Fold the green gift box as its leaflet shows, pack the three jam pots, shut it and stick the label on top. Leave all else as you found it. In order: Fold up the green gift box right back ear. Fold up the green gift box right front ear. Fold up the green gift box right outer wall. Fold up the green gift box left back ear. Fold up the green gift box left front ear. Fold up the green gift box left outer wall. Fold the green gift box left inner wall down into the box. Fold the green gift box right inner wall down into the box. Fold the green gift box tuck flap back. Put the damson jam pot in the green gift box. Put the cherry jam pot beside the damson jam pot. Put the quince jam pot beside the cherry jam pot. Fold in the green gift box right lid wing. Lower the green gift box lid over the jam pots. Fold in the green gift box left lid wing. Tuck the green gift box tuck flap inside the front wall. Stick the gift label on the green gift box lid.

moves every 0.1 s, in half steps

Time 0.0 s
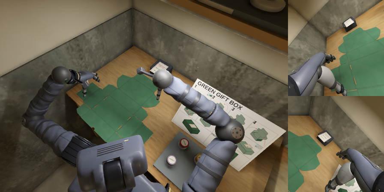C556 R525657371500600500545500589096t515488623i521606624m504606625r487607622l472604602e579632306 L429672382500600500455500411096t515512623i521394624m504394625r487393622l472396602e366678335

hold
B500500496
B499500485
B498500470
R504500499 L504498499 B497500455
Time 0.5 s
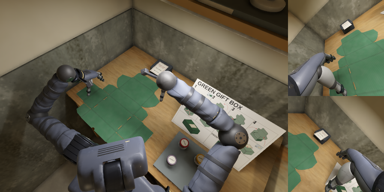C556 R532657367500600500550500586096t515488623i521606624m504606625r487607622l472604602e581632301 L437672384500600500450500414096t515512623i521394624m504394625r487393622l472396602e369678339

B497500444
R503500497 L504500499 B496500435
R501500498 B496500430
L502500499 B496500429
B496500431
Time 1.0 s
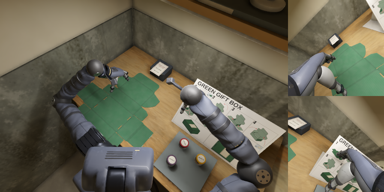C556 R558657348500600500571500571096t515488623i521606624m504606625r487607622l472604602e589632273 L471672388500600500429500429096t515512623i521394624m504394625r487393622l472396602e392678362

R502500499 B496500435
B496500442
R498500501 B497500453
B498500466
L496500501 B499500480
